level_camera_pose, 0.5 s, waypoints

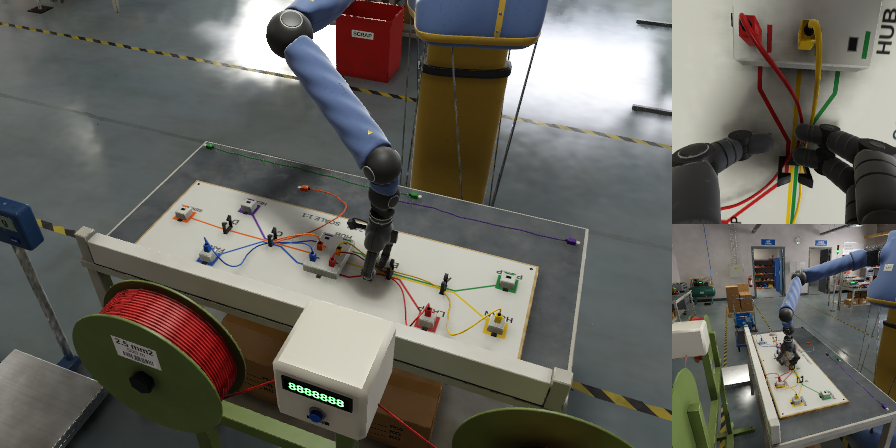R 100 1144 1165, -5 100 3, 38 0 93, 22, tips 0 -23 158, 15 21 160, -15 22 160. Base. Camera 1184, 0 64 76, 100 0 0
R525786541495600503538500593022t500500500i500500500m500500500 B500500500

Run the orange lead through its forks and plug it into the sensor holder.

R525768541495600503538499593022i500500501
